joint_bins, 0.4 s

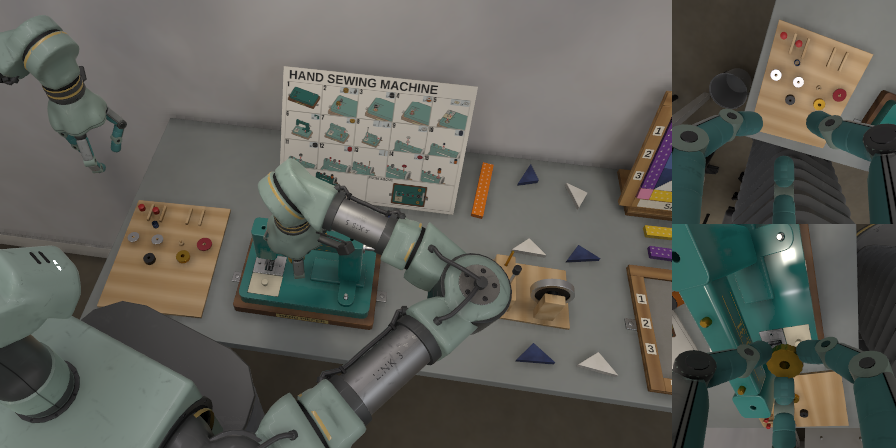R joints 92 29 -80 122 -129 114 80, 423 -70 210, 13 9 -99, -90 43 -8, 24, tips 0 -20 146, 17 10 146, -17 10 145. L joints 122 63 -104 114 -112 120 -12, 411 336 285, 1 0 -100, 93 -37 0, 41, tips 0 29 147, 24 -14 146, -25 -14 146. Torso joints 409. Base. Camera 2 -353 1047, 51 25 -83, 45 -89 1

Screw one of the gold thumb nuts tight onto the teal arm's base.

102 156 119 127 104 113 144 16 128 128 128 128 128 128 127 127 129 128 128 128 128 128 128 128 75 128 128 128 128 128 128 128 128 128 128 128 128 128
